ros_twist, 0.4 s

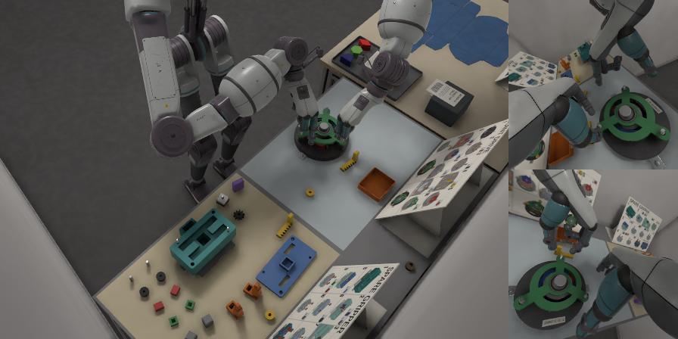R 496 7 963, -3 4 -100, 92 -40 -4, 85, tips 21 -14 152, 21 130 153, 9 54 93. L 605 90 963, -6 2 -100, -12 99 3, 18, tips 22 -31 153, 23 -85 155, 9 -54 92. Base. Camera 1150 -829 2249, -40 38 -83, 66 75 3

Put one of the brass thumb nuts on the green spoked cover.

right_twist: {linear: {x: 0.027, y: -0.021, z: 0.001}, angular: {x: 0.00, y: 0.00, z: 0.09}}
right_gripper: {position: 0.068}
right_thumb: {thumb_x: 0.001, thumb_y: 0.032, thumb_z: 0.004}
right_index: {index_x: 0.000, index_y: -0.028, index_z: 0.005}
right_middle: {middle_x: 0.000, middle_y: 0.000, middle_z: 0.000}
left_twist: {linear: {x: 0.002, y: 0.052, z: 0.013}, angular: {x: -0.16, y: -0.05, z: 0.24}}
left_gripper: {position: 0.019}
left_thumb: {thumb_x: 0.000, thumb_y: 0.000, thumb_z: 0.000}
left_index: {index_x: 0.000, index_y: 0.000, index_z: 0.000}
left_middle: {middle_x: 0.000, middle_y: 0.000, middle_z: 0.000}
cmd_vel: {linear: {x: 0.000, y: 0.000}, angular: {z: 0.000}}
